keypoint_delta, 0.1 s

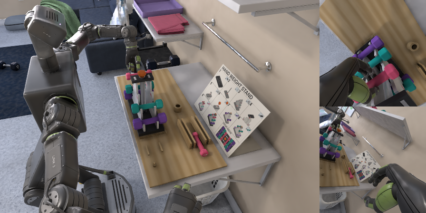R 48 593 291, 18 88 44, 32 -47 82, 33, tips 15 23 124, 24 71 126, 6 71 126, -10 40 66, -21 39 60. L -114 701 1068, 24 51 -83, 14 -86 -49, 16, tips 14 -33 123, 22 -64 125, 4 -64 124, -10 -43 56, -22 -41 51. Base. Camera 953, 0 66 75, 100 1 0

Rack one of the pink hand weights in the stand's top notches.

R500500500t499500500i500501500m500500500r500500500l500500499 L499501497499510505504485490t503463482i499521492m501519490r500500500l500500500 B500500500
